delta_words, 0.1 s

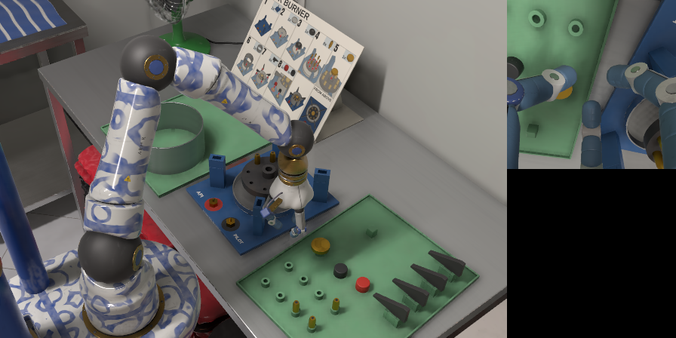R 83 1052 937, 0 100 1, -40 -1 92, 30, tips 0 -23 147, 20 12 147, -20 12 147. Base. Camera 1175, 0 69 73, 100 0 0

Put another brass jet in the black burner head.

R right 5 down 15 near 51 cw 12 close 1t500500500i500500500m500500500 B500500500
